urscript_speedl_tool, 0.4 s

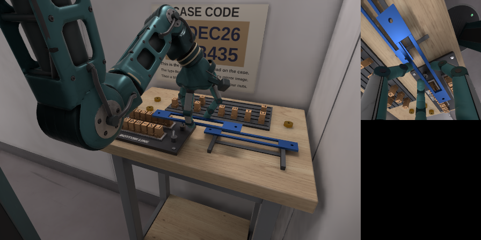R 39 283 512, 2 100 3, -99 2 -12, 42, tips 0 -28 151, 28 16 152, -23 13 151. Base. Camera 354, -1 50 87, 100 1 0

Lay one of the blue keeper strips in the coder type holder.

speedl(in_tool([-0.124, 0.165, 0.004, 0.02, -0.04, 0.02]), a=5)
rq_move(208)
set_thumb([0.000, 0.000, 0.000])
set_index([0.000, 0.000, 0.000])
set_middle([0.000, 0.000, 0.000])
set_base([0.000, 0.000, 0.000])
